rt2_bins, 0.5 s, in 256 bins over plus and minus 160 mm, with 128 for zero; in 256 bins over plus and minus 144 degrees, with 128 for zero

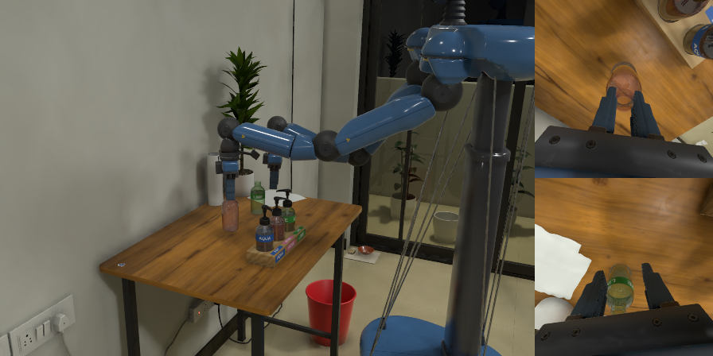R 601 -127 880, 4 0 -100, -6 100 0, 50. L 710 152 923, 0 1 -100, -29 96 1, 23. Base. Camera 348 1773 1500, 14 -94 -30, -99 -15 1

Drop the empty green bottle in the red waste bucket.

0 176 114 160 128 130 126 119 128 128 128 128 128 128 255 128 128 128
